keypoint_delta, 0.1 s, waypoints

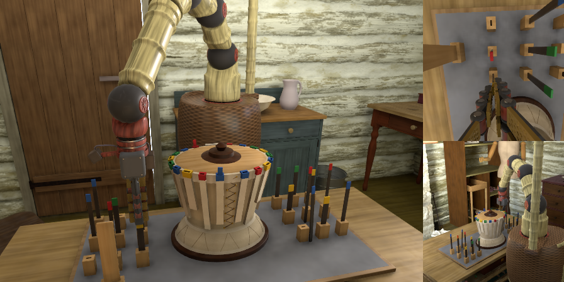R -177 396 610, 0 100 1, -22 -1 97, 2. Base. Camera 551, 0 32 95, 100 0 0

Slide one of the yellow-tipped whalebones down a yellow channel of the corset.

R499486500499501505501501496 B500500500
